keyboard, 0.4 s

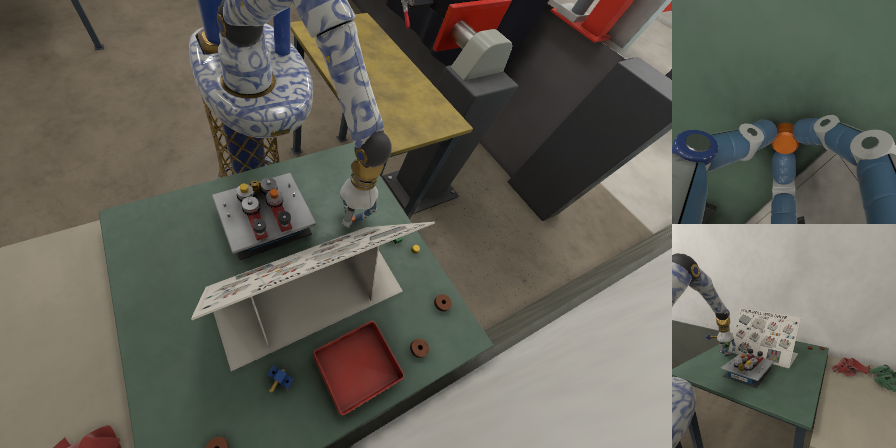R 130 707 454, 0 100 -2, 55 -1 -84, 16, tips 0 -15 146, 14 8 145, -14 8 146. Base. Camera 725, 10 85 52, 99 -12 0

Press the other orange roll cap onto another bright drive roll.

> a2 r13 x16 thumb 0 6 -3 index -7 -4 -5 middle 8 -4 -5
